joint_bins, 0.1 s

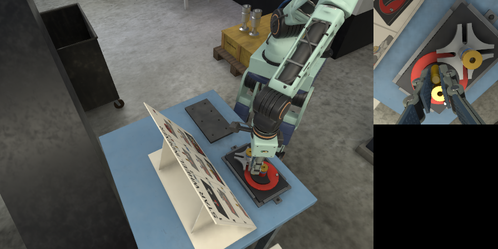R joints -44 43 -39 96 33 53 52, 532 144 963, 0 0 -100, -87 -49 0, 15. Torso joints 412. Base. Camera 961 246 1655, -49 -43 -76, -59 80 -7

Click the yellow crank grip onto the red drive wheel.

128 129 128 128 128 127 128 0 128 128 128 128
